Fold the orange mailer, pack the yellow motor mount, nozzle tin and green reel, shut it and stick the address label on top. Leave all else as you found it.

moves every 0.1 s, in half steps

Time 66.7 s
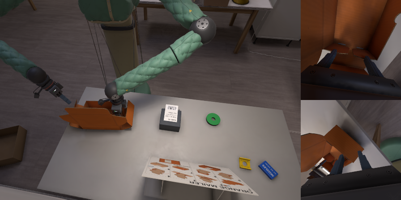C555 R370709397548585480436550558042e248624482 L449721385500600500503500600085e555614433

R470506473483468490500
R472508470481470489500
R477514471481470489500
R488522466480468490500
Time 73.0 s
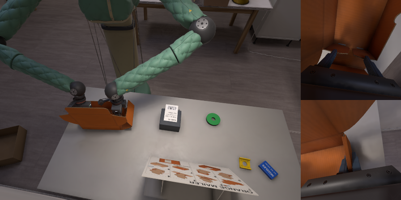C555 R390734378498588452400499503009e284637449 L449721385500600500503500600083e554614433

R500532503
R500532503
R500538503
R500542503
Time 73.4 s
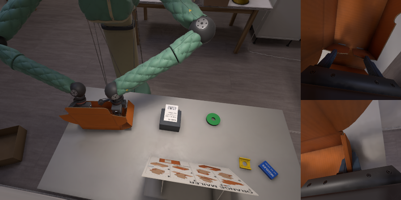C555 R390736378498589454400500503009e284637448 L449721385500600500503500600084e554614433

R500540503
hold
hold
hold
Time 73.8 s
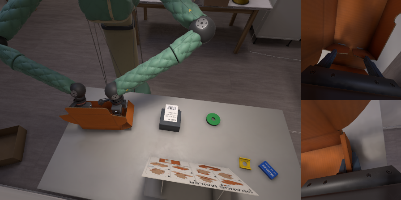C555 R390737379498589455400499503010e285638448 L449721385500600500503500600084e554614433

hold
R500528500 L504500508500500500476
R500520500 L504474508500498500460
R500514500 L502454507502492504460e510480503
